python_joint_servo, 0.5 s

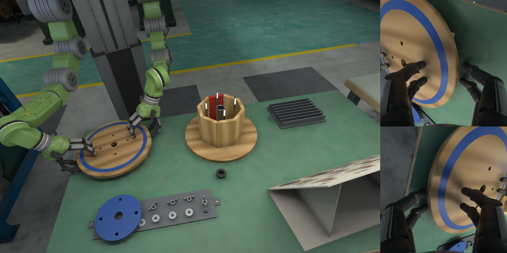R joints 26 3 53 44 145 149 5, 497 -290 40, -5 47 -88, -9 88 47, 70, tips 18 -43 147, 18 43 147, -18 43 147, -18 -43 147. L joints -18 -6 38 78 165 120 79, 472 -47 38, 4 -47 -88, -8 88 -47, 70, tips 18 43 146, 18 -43 147, -18 -42 146, -18 42 146. Torso joints 695. Base. Camera 1162 -80 660, -68 25 -68, 42 90 -9
right.servo_j([0.454, 0.053, 0.917, 0.769, 2.531, 2.592, 0.087])
right.gripper.move(0.070)
right.move_thumb(0.018, -0.043, 0.147)
right.move_index(0.018, 0.043, 0.147)
right.move_middle(-0.018, 0.043, 0.147)
right.move_ring(-0.018, -0.043, 0.147)
left.servo_j([-0.321, -0.109, 0.663, 1.367, 2.879, 2.094, 1.379])
left.gripper.move(0.070)
left.move_thumb(0.018, 0.043, 0.146)
left.move_index(0.018, -0.043, 0.147)
left.move_middle(-0.018, -0.042, 0.146)
left.move_ring(-0.018, 0.042, 0.146)
torso.move(0.695)
base.move(0.000, 0.000, 0.000)

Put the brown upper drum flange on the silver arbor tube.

right.servo_j([0.443, 0.037, 0.920, 0.788, 2.536, 2.591, 0.103])
right.move_thumb(0.018, -0.042, 0.147)
right.move_middle(-0.018, 0.042, 0.147)
left.servo_j([-0.337, -0.059, 0.574, 1.424, 2.869, 2.107, 1.393])
left.move_middle(-0.018, -0.043, 0.146)
